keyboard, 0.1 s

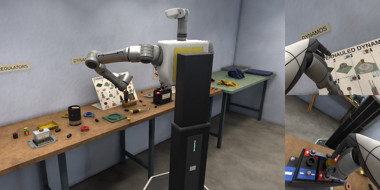R 197 572 2104, 0 100 0, 39 0 -92, 9, tips 16 33 133, 17 68 135, 7 48 67, -11 47 60. L -266 498 1955, -38 69 62, 67 67 -34, 73, tips 9 10 133, 17 -110 135, 7 -47 80, -11 -44 71. Base. Camera 1538, 0 30 95, 100 -1 0

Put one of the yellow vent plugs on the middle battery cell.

R> d1 e13 x9 L> x1
